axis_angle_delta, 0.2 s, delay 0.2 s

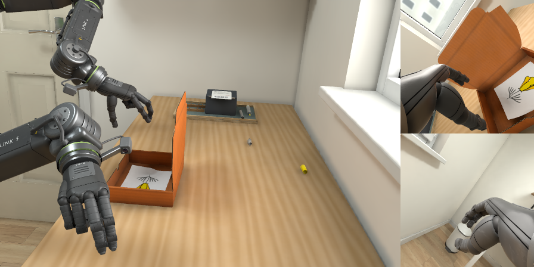R 568 -409 122, 28 -41 -87, 22 -85 47, 29, tips 13 19 104, 20 60 105, 5 61 105, -8 34 55, -18 33 50. L 531 41 143, 26 14 -96, -97 4 -26, 74, tips 12 3 105, 20 -82 106, 5 -85 105, -8 -34 55, -18 -33 50. Base. Camera 674 -834 443, 3 94 -35, 100 -2 5

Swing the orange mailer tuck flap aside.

right position: -2.2 10.0 -0.8; rotation: 0.25 0.01 0.97 21.4; gripper: 3.0; thumb: 0.0 -0.1 0.0; index: 0.0 0.0 0.0; middle: 0.0 0.0 0.0; ring: 0.0 -0.1 0.0; little: 0.0 -0.1 0.0
left position: 3.6 0.9 5.4; rotation: -0.95 0.07 -0.31 13.2; gripper: 3.8; thumb: 0.0 -2.1 0.0; index: 0.0 1.8 -0.1; middle: 0.0 2.0 0.0; ring: 0.0 0.0 0.0; little: 0.0 0.0 0.0
base: 0.0 0.0 0.0
